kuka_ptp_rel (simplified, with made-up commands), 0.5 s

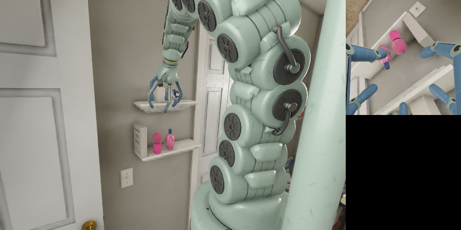R joints 64 -3 -18 25 42 20 -16, 332 -359 306, 28 -48 -83, 48 -68 55, 91, tips 0 -52 192, 49 -16 191, 30 42 191, -31 42 192, -49 -16 191. Torso joints 396. Camera 123 352 401, 21 -96 -20, -98 -22 3

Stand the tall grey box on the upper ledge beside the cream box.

PTP_REL {A1 -18.55, A2 1.42, A3 9.99, A4 7.68, A5 -0.20, A6 -12.76, A7 -14.28}
GRIP(91.5)
